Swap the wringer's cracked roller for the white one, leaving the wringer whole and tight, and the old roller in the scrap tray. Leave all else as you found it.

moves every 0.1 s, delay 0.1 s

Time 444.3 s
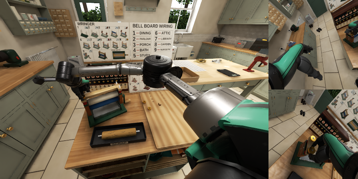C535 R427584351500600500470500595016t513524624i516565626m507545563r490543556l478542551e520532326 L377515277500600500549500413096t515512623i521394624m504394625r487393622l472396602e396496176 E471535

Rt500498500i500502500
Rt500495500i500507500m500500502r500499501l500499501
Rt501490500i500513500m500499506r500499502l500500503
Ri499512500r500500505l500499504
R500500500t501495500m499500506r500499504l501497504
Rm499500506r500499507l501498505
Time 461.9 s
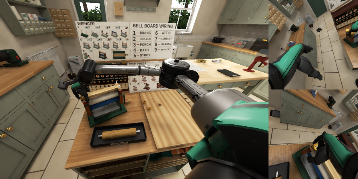C535 R431584344500600499411500545034t515515624i515583626m506543574r490541566l479539559e539537331 L377515277500600500549500413096t515512623i521394624m504394625r487393622l472396602e397496176 E471535

R502494499i500485498
R502487499500501500500
R504479501i500488498
R507477504i499496499
R511484506500503500500i499507501
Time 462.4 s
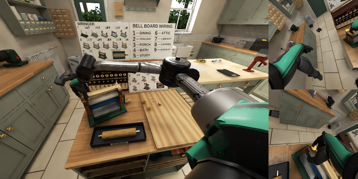C535 R432577344500600499411500546026t515515624i516568624m506543574r490541566l479539559e538534331 L377515277500600500549500413096t515512623i521394624m504394625r487393622l472396602e396496176 E471535

R517493510500505500500i499510501
R526498515500507500500i499509501
R535500520500508499500i500505500
R543500524500509499500
R547500526500510500500
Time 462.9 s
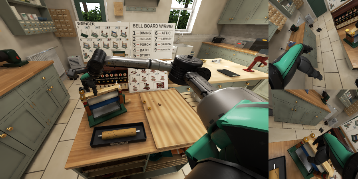C535 R447576353500600500418500558032t515515624i515579625m506543574r490541566l479539559e552533331 L377515277500600500549500413096t515512623i521394624m504394625r487393622l472396602e397496176 E471535

R548499527500511500500
R547499527500511500500
R547499527500511500500
R547500527500511499500
R547501527500511499500
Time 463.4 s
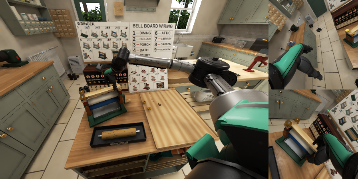C535 R472575367499600500431500573032t515514624i515579625m506543574r490541566l479539559e571534328 L377515277500600500549500413096t515512623i521394624m504394625r487393622l472396602e396496176 E471535

R547503527500511499500
R547508526500512500500
R545516524500512500500
R542525522500512500500e520503489
R538532519500511500500
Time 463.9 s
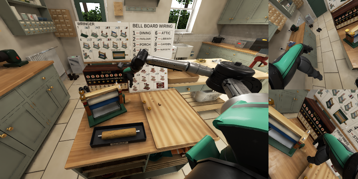C535 R496582380500600500448500586032t515514624i515579625m506543574r490541566l479539559e585536321 L377515277500600500549500413096t515512623i521394624m504394625r487393622l472396602e396496176 E471535

R533538516500511500500
R530542515500511499500
R529544514500511499500
R529544513500511500500
R529544513501511500500
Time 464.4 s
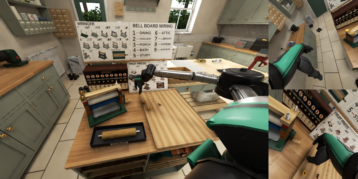C535 R512604388500600500467500594032t515514624i515579625m506543574r490541566l479539559e591540318 L377515277500600500549500413096t515512623i521394624m504394625r487393622l472396602e396496176 E471535

R529543513501511500500
R527540512501510500500
R522535510500508500500
R516527508500506500500
R511518505501504500500
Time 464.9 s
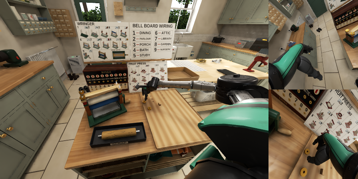C535 R525622394500600500481500598032t515514624i515579625m506543574r490541566l479539559e591545317 L377515277500600500549500413096t515512623i521394624m504394625r487393622l472396602e396496176 E471535

R505509502
R501503500500501500500
R500500500
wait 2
R500499500
hold
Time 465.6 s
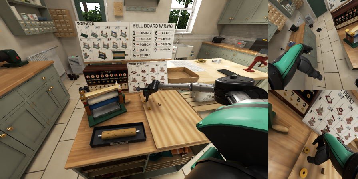C535 R527626394500600500484500599032t515514624i515579625m506543574r490541566l479539559e590546317 L377515277500600500549500413096t515512623i521394624m504394625r487393622l472396602e396496176 E471535

hold
R499499500
hold
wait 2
R499508501
R498517503500499500500
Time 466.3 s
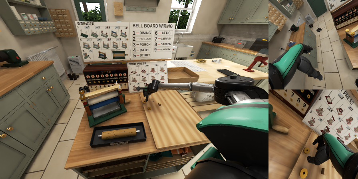C535 R526626395500600500484500599032t515514624i515579625m506543574r490541566l479539559e590546317 L377515277500600500549500413096t515512623i521394624m504394625r487393622l472396602e396496176 E471535

R498522503
R498520502500499500500
R499517501
R499512500e495500503
Re497499502
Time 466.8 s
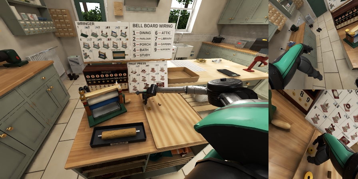C535 R525636396500600500483500599032t515514624i515579625m506543574r490541566l479539559e586550319 L377515277500600500549500413096t515512623i521394624m504394625r487393622l472396602e396496176 E471535

R500501500
hold
hold
Rt500504500i500498500
Rt500506500i500495500
hold
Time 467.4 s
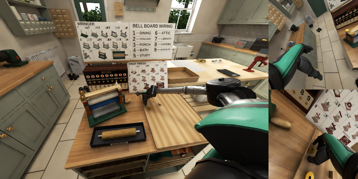C535 R526637396500600500483500599028t515517624i515578625m506543574r490541566l479539559e585550320 L377515277500600500549500413096t515512623i521394624m504394625r487393622l472396602e396496176 E471535

Rt500504500i500496500
Rt500503500i500496500
Rt500503500i500496500
Rt500503500i500496500
Rt500504500i500496500
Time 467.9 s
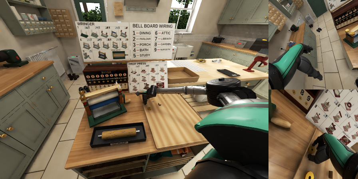C535 R526637396500600500483500599021t515522624i515572625m506543574r490541566l479539559e585550320 L377515277500600500549500413096t515512623i521394624m504394625r487393622l472396602e396496176 E471535

Rt500504500i500496500
Rt500504500i500496500
Rt500504500i500496500
Rt500504500i500496500
Rt500499500i500498500
Rt500504499i500496499m500500499
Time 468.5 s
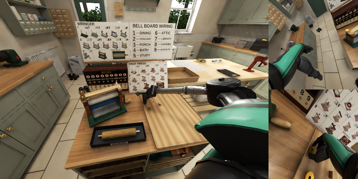C535 R526637396500600500483500599013t515527624i515566625m506543574r490541566l479539559e585550320 L377515277500600500549500413096t515512623i521394624m504394625r487393622l472396602e396496176 E471535

Rt501510497i501490497m500500497r500500497l500500498
Rt501515496i502487496l501500497
Rm500500497
R500497500i502487497m500500497r500500497l501501497
R499486500m500500497
R498473500m500500497r500500497l500500498
R493463500500497500500i501487496m500500497r500500497l500500498
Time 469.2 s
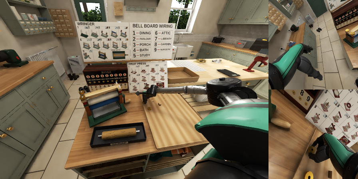C535 R525635396500600500483500599012t515528624i516566625m506543569r490541561l479540555e586549319 L377515277500600500549500413096t515512623i521394624m504394625r487393622l472396602e396496176 E471535

R486460501500494500500
R477459502500491500500m500500497r500501497l500501498
R470460503500489500500
R466460503500487500500m500500497l500501498
R465460504500487500500m500501498r499501499
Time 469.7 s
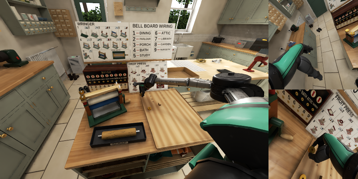C535 R516615397500600501471499596012t515528624i515565625m506544565r491541558l479540552e586544320 L377515277500600500549500413096t515512623i521394624m504394625r487393622l472396602e396496176 E471535

R466460504500487500500
R466459503500487500500
R466459503500488500500m500501499r500501499l500501499
R466460503500488500500
R466461503500488500500e474487511
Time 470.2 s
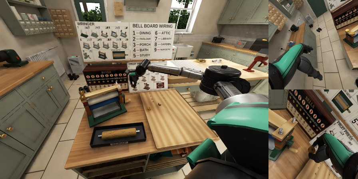C535 R496592399500600500448500585012t515528624i515565625m506545563r490542556l478542551e575538326 L377515277500600500549500413096t515512623i521394624m504394625r487393622l472396602e396496176 E471535

R468463503500488500500e476486508
R471469501500489500500
R474477497500490500500
R475487492500492500500
R476494489501493501500
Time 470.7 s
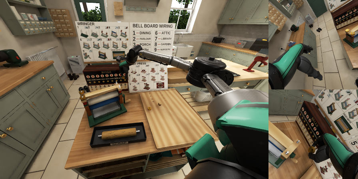C535 R481576399500600500432500573013t515528624i515565625m506545562r490543556l478542550e563533330 L377515277500600500549500413096t515512623i521394624m504394625r487393622l472396602e397496176 E471535

R481500490501495500500
R488503493500497500500
R495503497
hold
hold
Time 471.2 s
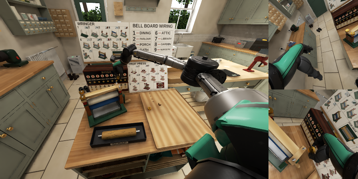C535 R473576395500600500427500569013t515528624i515565625m506545562r490543556l478542550e561534330 L377515277500600500549500413096t515512623i521394624m504394625r487393622l472396602e397496176 E471535

hold
hold
R494500495
R489500490
R489502490
R493503494
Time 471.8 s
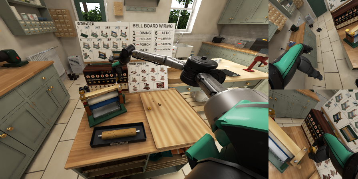C535 R470577393500600500427500569013t515528624i515565625m506545562r490543556l478542550e559534331 L377515277500600500549500413096t515512623i521394624m504394625r487393622l472396602e396496176 E471535

R497506497
R499506499
R501504500
hold
R500500500
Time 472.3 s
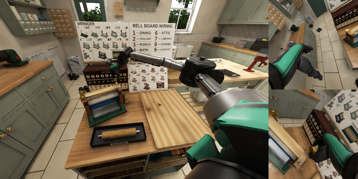C535 R469579392500600500427500569013t515528624i515565625m506545562r490543556l478542550e559534331 L377515277500600500549500413096t515512623i521394624m504394625r487393622l472396602e396496176 E471535

hold
hold
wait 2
R501500500
R501502500
R500504500
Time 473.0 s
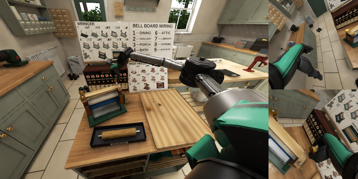C535 R469579392500600500427500569013t515528624i515565625m506545562r490543556l478542550e559534331 L377515277500600500549500413096t515512623i521394624m504394625r487393622l472396602e396496176 E471535

R500505500
R500506500
R500506500
R500505500
R500505500
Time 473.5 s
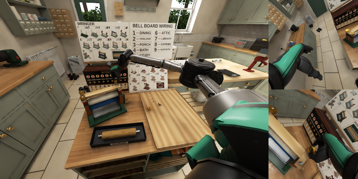C535 R469583392500600500427500569013t515528624i515565625m506545562r490543556l478542550e559536331 L377515277500600500549500413096t515512623i521394624m504394625r487393622l472396602e396496176 E471535

R500505500
R500505500
hold
R500499500
hold
R500500500
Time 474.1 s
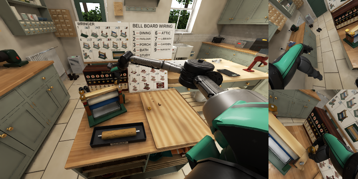C535 R469584392500600500427500569013t515528624i515565625m506545562r490543556l478542550e559536331 L377515277500600500549500413096t515512623i521394624m504394625r487393622l472396602e396496176 E471535

hold
hold
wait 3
R500500500500502500500
R500501499500517500500
R500501499499534500500
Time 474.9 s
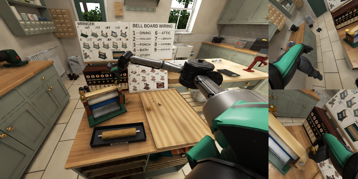C535 R469584392500600500434500575012t515528624i515565625m506545562r490543556l478542550e559536331 L377515277500600500549500413096t515512623i521394624m504394625r487393622l472396602e396496176 E471535

R500501500499542500500
R499501500500544500500
R499501500500545500500
R500501500500542499500t504514497
R500500500500527499500
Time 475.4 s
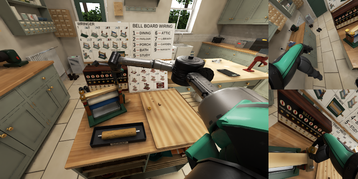C535 R469584392499600500505500600012t514528624i515565625m506545562r490543556l478542550e547533332 L377515277500600500549500413096t515512623i521394624m504394625r487393622l472396602e396496176 E471535

hold
R500501500
hold
Rt502511497i501491497
Rt500504499i500497499
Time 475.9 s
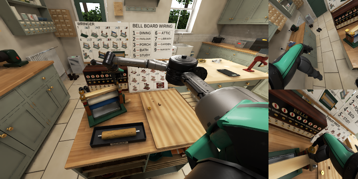C535 R469584392500600500514500599013t515528624i515565625m506545562r490543556l478542550e544533332 L377515277500600500549500413096t515512623i521394624m504394625r487393622l472396602e396496176 E471535

Rt500499500i500501500
Rt500498500i500501500
Rt500498500i500502500
Rt500498500i500502500
Rt500494500i500506500m500499502r500499502l500499501
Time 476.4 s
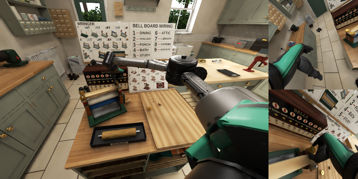C535 R469585392500600500514500599017t514525624i515568625m506545562r490543556l478542550e544533331 L377515277500600500549500413096t515512623i521394624m504394625r487393622l472396602e396496176 E471535

Rt500489500i500511500m500499506r500497503l501497503
Rt501490500r500498506l500499504
Rm500500506r500499504l501498504
Rm500500506r500500503l501499505
Rr500500502l501499504
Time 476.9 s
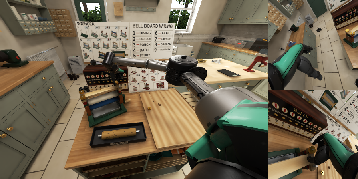C535 R469585392500600500514500599032t515514624i515579625m506544570r490540561l479539556e544533331 L377515277500600500549500413096t515512623i521394624m504394625r487393622l472396602e396496176 E471535

Rm500499504r500500502l500500503
Rr500500502
R500499500m500500501r500500502l500500502
Rr500500502
R500498498500499500500r500500502
R499498491
R500499484
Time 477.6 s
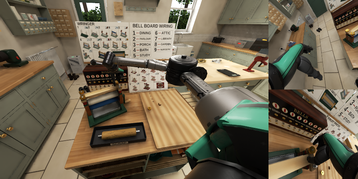C535 R469584391500600500513500599033t515514624i515579625m506544574r490540566l479539560e545533331 L377515277500600500549500413096t515512623i521394624m504394625r487393622l472396602e396496176 E471535

R506500482
R512500484
R509500483
R501499481i501492501
R490499483i501490501
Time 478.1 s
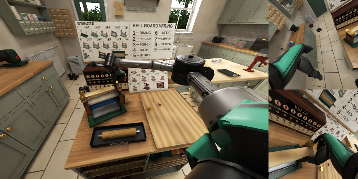C535 R472584383500600500513500599036t515514624i514585625m506544574r490540566l479539560e551533331 L377515277500600500549500413096t515512623i521394624m504394625r487393622l472396602e396496176 E471535

R481499488i502490500
R476500499i503492500
R477501510i502498500
R487501517i500503500
R499500518i499505500
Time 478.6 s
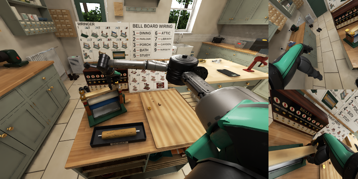C535 R464584381500600500513500599030t515514624i516574625m506544574r490540566l479539560e544533332 L377515277500600500549500413096t515512623i521394624m504394625r487393622l472396602e397496176 E471535

R512499512
R520499505
R524499499
R524500493i498499500
R515500485i498492500
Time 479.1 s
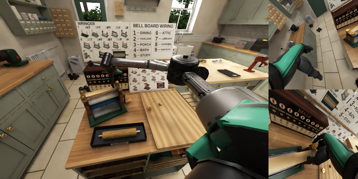C535 R470584386500600500512500599037t515514624i517588625m506544574r490540566l479539560e550533331 L377515277500600500549500413096t515512623i521394624m504394625r487393622l472396602e397496176 E471535

R504499481i498489500
R491499482i499488500
R480499487i500490499
R476500499i501495499
R478501510
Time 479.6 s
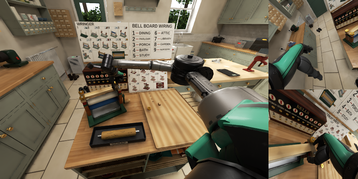C535 R469584379500600500513500599031t515514624i514576625m506544574r490540566l479539560e548533332 L377515277500600500549500413096t515512623i521394624m504394625r487393622l472396602e396496176 E471535

R489501516i501503501
R500500517i501505501
R512499512i500505501
R520499505i500504500
R523500499i498504500
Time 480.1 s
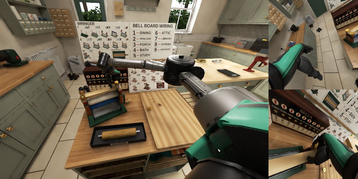C535 R464584385500600500512500599031t515514624i517577626m506544574r490540566l479539560e543533331 L377515277500600500549500413096t515512623i521394624m504394625r487393622l472396602e397496176 E471535

R524500494
R516500485i496492500
R504499480i498490500
R491499482i500491499
R481499488i501493499
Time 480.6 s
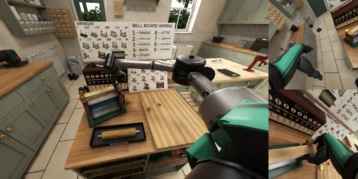C535 R471584381500600500513500599033t515514624i513580625m506544574r490540566l479539560e549533331 L377514277500600500549500413096t515512623i521394624m504394625r487393622l472396602e396496176 E471535

R477500500
R478501511i501499500
R489501517i501503501
R500500517i501504501
R512499512i500504501
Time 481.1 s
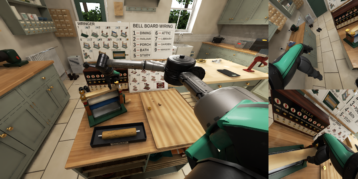C535 R464585384501600500513500599031t515514624i515576625m506544574r490540566l479539560e542533331 L377515277500600500549500413096t515512623i521394624m504394625r487393622l472396602e397496176 E471535

R520499505i500503500
R524500499
R525501494i498500500
R516500485i498493500
R504499480i498490500
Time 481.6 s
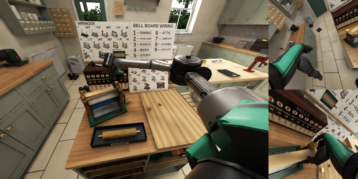C535 R472585385500600500513500599037t515514624i516588625m506544574r490540566l479539560e551533331 L377515277500600500549500413096t515512623i521394624m504394625r487393622l472396602e397496175 E471535

R490499482i498488499
R480499487i499489499
R477500499
R478501510i501499500
R488501517i501503501
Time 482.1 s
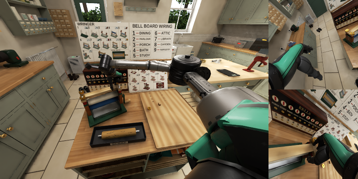C535 R465584380500600500513500599030t515514624i514574624m506544574r490540566l479539560e544533332 L377515277500600500549500413096t515512623i521394624m504394625r487393622l472396602e397496176 E471535

R500500517i501504501
R512499512i501504501
R519499506i500503500
R517499502
Ri498501500
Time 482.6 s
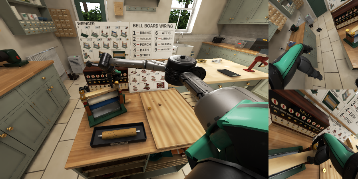C535 R467585386500600500512500599034t515514624i518583626m506544574r490540566l479539560e546533331 L377515277500600500549500413096t515512623i521394624m504394625r487393622l472396602e397496176 E471535

Ri498495500
Ri497493500
Ri497492499
Ri498490499
Ri500489499
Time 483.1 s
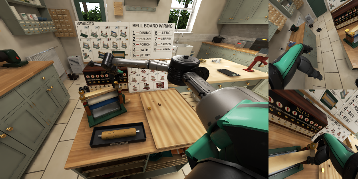C535 R468585387500600500513500599036t515514624i514585625m506544574r490540566l479539560e546533331 L377515277500600500549500413096t515512623i521394624m504394625r487393622l472396602e396496176 E471535

Ri500489499
Ri501488499
R505499494i501488500
R511499490i502487500
R510499485i502486500
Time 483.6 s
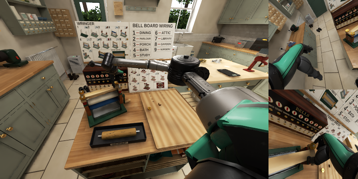C535 R470585386500600500513500599035t515514624i513583625m506544574r490540566l479539560e549533331 L377515277500600500549500413096t515512623i521394624m504394625r487393622l472396602e396496176 E471535

R503499481
R493499481i502489499
R483499485
R479500496i501501500
R479500507i500508501
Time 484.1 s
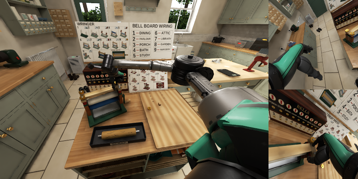C535 R468585379500600500513500599028t515514624i516570625m506544574r490540566l479539560e546533332 L377515277500600500549500413096t515512623i521394624m504394625r487393622l472396602e396496176 E471535

R487500514i499509501
R497500517
R509499514
R517499508i500503500
R518500504i499504500
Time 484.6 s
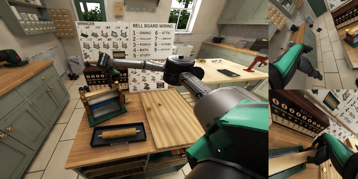C535 R465584385500600500512500599031t515514624i517577626m506544574r490540566l479539560e544533331 L377515277500600500549500413096t515512623i521394624m504394625r487393622l472396602e397496176 E471535

hold
Ri496499499
Ri497495499
Ri497493499
Ri498492499
